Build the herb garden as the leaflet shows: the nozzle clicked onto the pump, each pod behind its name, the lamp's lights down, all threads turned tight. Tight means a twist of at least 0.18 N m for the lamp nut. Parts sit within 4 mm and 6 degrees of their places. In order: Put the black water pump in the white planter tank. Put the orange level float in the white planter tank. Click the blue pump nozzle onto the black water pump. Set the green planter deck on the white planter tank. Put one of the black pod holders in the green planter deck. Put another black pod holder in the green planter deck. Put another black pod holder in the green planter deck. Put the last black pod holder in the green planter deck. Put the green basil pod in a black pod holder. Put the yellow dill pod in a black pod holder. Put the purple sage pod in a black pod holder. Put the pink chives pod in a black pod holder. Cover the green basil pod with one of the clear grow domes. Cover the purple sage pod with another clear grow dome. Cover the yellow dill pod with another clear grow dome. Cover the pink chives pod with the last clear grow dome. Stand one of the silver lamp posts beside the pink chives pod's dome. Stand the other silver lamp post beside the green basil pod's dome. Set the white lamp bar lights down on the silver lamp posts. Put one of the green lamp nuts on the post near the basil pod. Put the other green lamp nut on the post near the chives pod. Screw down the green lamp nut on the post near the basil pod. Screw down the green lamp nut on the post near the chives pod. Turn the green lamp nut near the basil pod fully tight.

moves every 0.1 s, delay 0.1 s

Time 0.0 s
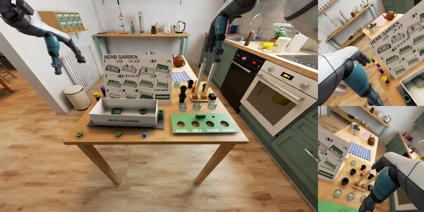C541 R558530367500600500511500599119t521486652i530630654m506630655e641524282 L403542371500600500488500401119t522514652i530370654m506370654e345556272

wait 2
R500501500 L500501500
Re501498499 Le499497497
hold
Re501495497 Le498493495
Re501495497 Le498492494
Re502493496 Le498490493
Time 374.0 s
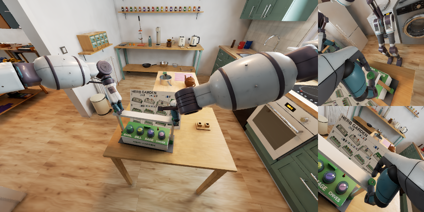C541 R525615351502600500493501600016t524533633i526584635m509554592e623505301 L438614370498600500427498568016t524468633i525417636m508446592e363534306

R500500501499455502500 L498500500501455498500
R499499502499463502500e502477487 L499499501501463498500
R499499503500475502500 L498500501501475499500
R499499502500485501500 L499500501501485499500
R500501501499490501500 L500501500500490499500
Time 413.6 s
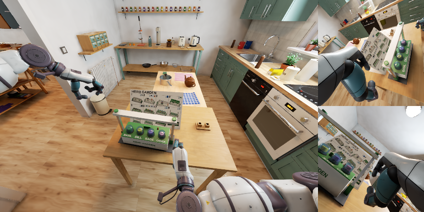C541 R528642320513569571497428570020t524530633i525586635m509554593e637610266 L409587371500600501418500443023t524472633i525412635m509446593e335538259

done
